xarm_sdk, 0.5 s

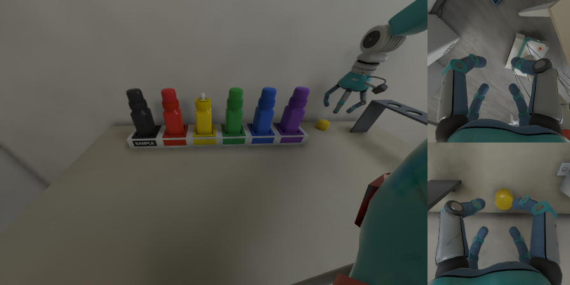R 256 -754 104, 7 -6 -100, 98 17 6, 58, tips 0 -36 123, 35 0 123, 0 35 123, -35 0 123. L 279 439 249, -3 0 -100, 86 -51 -2, 54, tips 0 34 123, 34 0 123, 0 -33 123, -34 0 123. Base. Head -38 38. Camera 144 -53 336, 62 -49 -62, -62 -79 0
right.set_servo_cartesian([256.4, -753.6, 104.4, 176.8, 4.0, 99.6])
right.set_gripper_position(388)
right.move_thumb(0.0, -35.7, 123.1)
right.move_index(35.4, 0.0, 122.7)
right.move_middle(0.0, 35.3, 122.6)
right.move_ring(-35.5, 0.0, 122.8)
left.set_servo_cartesian([278.6, 439.0, 249.0, -178.7, 0.8, 59.6])
left.set_gripper_position(362)
left.move_thumb(0.0, 33.7, 122.8)
left.move_index(33.6, 0.0, 122.8)
left.move_middle(0.0, -33.4, 123.1)
left.move_ring(-33.9, 0.0, 123.2)
base.move(0.0, 0.0, 0.0)
head.move(-38.0, 38.0)

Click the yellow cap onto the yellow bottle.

right.set_servo_cartesian([264.1, -757.8, 68.0, 176.8, 4.3, 99.7])
right.set_gripper_position(389)
right.move_thumb(0.0, -35.3, 123.0)
right.move_index(35.1, 0.0, 122.8)
right.move_middle(0.0, 35.5, 122.6)
right.move_ring(-35.6, 0.0, 122.8)
left.set_servo_cartesian([278.6, 439.1, 248.9, -178.7, 0.8, 59.6])
left.move_thumb(0.0, 34.6, 122.6)
left.move_index(33.5, 0.0, 122.9)
left.move_middle(0.0, -33.3, 123.2)
left.move_ring(-33.8, 0.0, 123.2)
head.move(-37.9, 38.0)
